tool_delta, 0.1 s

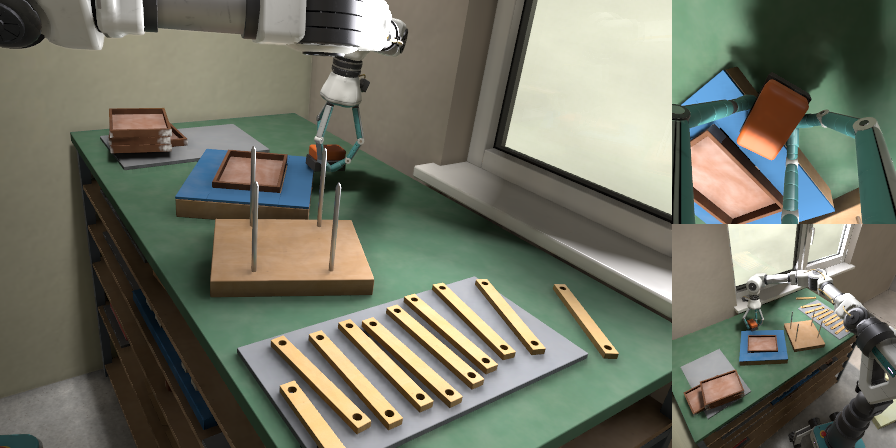R 17 432 1167, -10 99 4, 42 8 -91, 36, tips 0 -42 199, 5 15 194, -5 15 194. Base. Camera 1290, 4 44 90, 100 -8 0

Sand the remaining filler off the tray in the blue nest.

R497486501500500493485t500533492i486480491m514480491 B500500500
